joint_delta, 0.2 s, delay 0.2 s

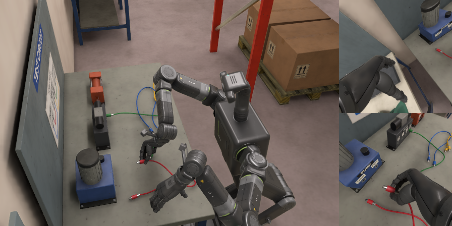R joints 124 14 -110 107 -91 85 -1, 476 -12 997, 36 39 -85, 22 -92 -33, 11, tips 15 32 124, 24 58 125, 6 56 126, -10 43 56, -22 42 51. L joints 107 60 -52 98 84 -114 33, 435 353 1191, -12 0 -99, -99 0 12, 96, tips 15 12 123, 21 -106 124, 4 -106 125, -13 -107 122, -28 -104 102. Torso joints 247. Base. Camera 600 1041 2264, -17 -72 -67, -98 22 1

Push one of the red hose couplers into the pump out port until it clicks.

R446529454434567515444489t504521493i498488496m499490495r500500500l500500500 L501501501500501499500500 B500500500
